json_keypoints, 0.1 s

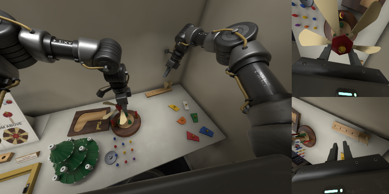R 691 -240 198, 0 38 -92, 71 -65 -27, 18. L 466 53 184, 0 0 -100, 100 10 0, 51. Base. Camera 129 -12 606, 67 -10 -74, -15 -99 0
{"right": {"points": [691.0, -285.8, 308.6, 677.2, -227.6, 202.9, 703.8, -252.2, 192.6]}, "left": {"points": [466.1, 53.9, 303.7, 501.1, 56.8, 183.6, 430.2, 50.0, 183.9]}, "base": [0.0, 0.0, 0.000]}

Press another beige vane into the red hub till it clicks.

{"right": {"points": [698.7, -291.2, 274.8, 694.6, -250.1, 160.6, 720.8, -276.7, 156.3]}, "left": {"points": [466.1, 53.8, 303.6, 496.4, 56.1, 183.5, 435.0, 50.4, 183.7]}}
